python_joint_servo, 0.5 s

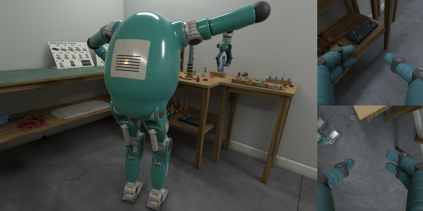R joints 82 112 -63 121 105 -75 75, 385 -410 944, 6 2 -100, 71 -70 2, 54, tips 0 -36 146, 12 35 146, -12 35 147. L joints 65 75 -94 109 -124 -11 -102, 421 161 707, 35 -76 -55, -93 -30 -19, 50, tips 0 34 145, 12 -33 146, -12 -33 147. Torso joints 427. Base. Camera -993 -399 1074, 90 29 -32, 32 -95 3
right.servo_j([1.423, 1.963, -1.106, 2.119, 1.827, -1.316, 1.317])
right.gripper.move(0.054)
right.move_thumb(0.000, -0.036, 0.146)
right.move_index(0.012, 0.035, 0.146)
right.move_middle(-0.012, 0.035, 0.147)
left.servo_j([1.133, 1.310, -1.645, 1.906, -2.171, -0.191, -1.777])
left.gripper.move(0.050)
left.move_thumb(0.000, 0.034, 0.145)
left.move_index(0.012, -0.033, 0.146)
left.move_middle(-0.012, -0.033, 0.147)
torso.move(0.427)
base.move(0.000, 0.000, 0.000)

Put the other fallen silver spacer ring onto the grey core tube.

right.servo_j([1.501, 2.046, -1.249, 2.295, 1.801, -1.295, 1.405])
left.servo_j([1.132, 1.309, -1.646, 1.905, -2.172, -0.191, -1.777])
left.move_thumb(0.000, 0.035, 0.145)
left.move_middle(-0.012, -0.033, 0.146)
